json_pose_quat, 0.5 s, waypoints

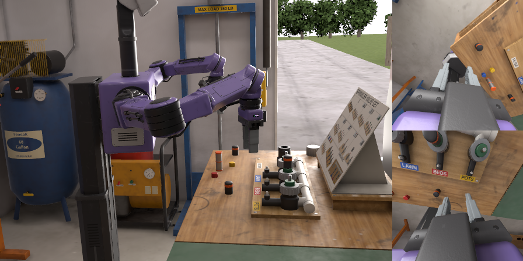R 438 -300 184, -1 0 -100, 18 -98 0, 39. L 391 308 187, 0 0 -100, 50 -87 0, 41. Base. Camera 222 -1593 553, 4 97 -23, 100 -5 -4
{"right": {"position": [0.438, -0.300, 0.184], "rotation": [0.001, 0.996, 0.091, -0.003], "gripper": 0.039}, "left": {"position": [0.391, 0.308, 0.187], "rotation": [0.002, -0.966, -0.260, 0.002], "gripper": 0.041}, "base": [0.000, 0.000, 0.000]}

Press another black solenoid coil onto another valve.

{"left": {"position": [0.390, 0.308, 0.187]}, "base": [0.000, 0.000, -0.192]}
